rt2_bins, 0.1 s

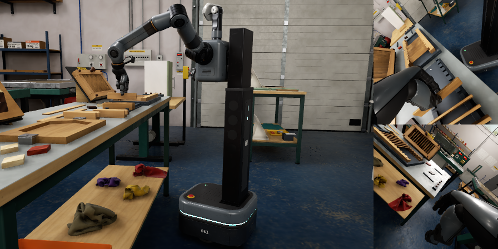R 401 -482 995, 0 1 -100, 87 50 1, 52, tips 17 12 124, 27 81 125, 6 81 125, -16 81 121. L 347 539 935, -8 21 -97, -39 89 23, 0, tips 16 -38 123, 24 -55 125, 6 -55 125, -13 -40 60. Base. Camera -727 1844 1051, 46 -87 -17, -88 -47 2

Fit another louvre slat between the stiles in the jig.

0 128 128 128 128 128 128 116 128 128 128 128 128 128 128 128 128 128 128 128 135 113 130 132 130 127 255 128 128 128 128 128 128 128 128 128 128 128 128 128 128 128
